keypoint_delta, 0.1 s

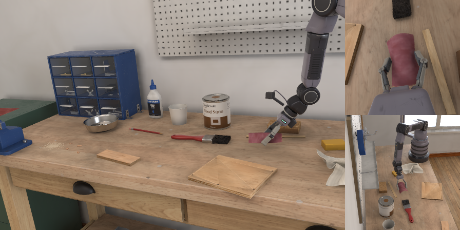R 271 450 1075, -63 76 16, 26 1 97, 58. Camera 477, -3 30 95, 100 9 0

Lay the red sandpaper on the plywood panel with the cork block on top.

R482471481503499493492501486
